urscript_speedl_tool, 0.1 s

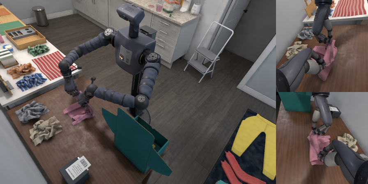R -359 937 871, 24 95 22, 15 19 -97, 0, tips 13 45 123, 22 53 126, 4 58 124, -12 50 122, -28 51 110. L -268 936 788, 19 95 26, 98 -18 -6, 0, tips 13 -44 124, 22 -52 126, 5 -56 124, -13 -48 122, -27 -49 110. Base. Camera 1057, 8 71 70, 99 -11 0

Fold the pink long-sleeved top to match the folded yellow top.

speedl(in_tool([-0.071, 0.058, -0.022, 0.20, 0.19, 0.01]), a=5) # right
rq_move(255) # right
set_thumb([0.000, 0.000, 0.000]) # right
set_index([0.000, 0.000, 0.000]) # right
set_middle([0.000, 0.000, 0.000]) # right
set_ring([0.000, 0.000, 0.000]) # right
set_little([0.000, 0.000, 0.000]) # right
speedl(in_tool([-0.070, -0.061, -0.012, -0.18, 0.12, -0.03]), a=5) # left
rq_move(255) # left
set_thumb([0.000, 0.000, 0.000]) # left
set_index([0.000, 0.000, 0.000]) # left
set_middle([0.000, 0.000, 0.000]) # left
set_ring([0.000, 0.000, 0.000]) # left
set_little([0.000, 0.000, 0.000]) # left
set_base([0.000, 0.000, 0.00])
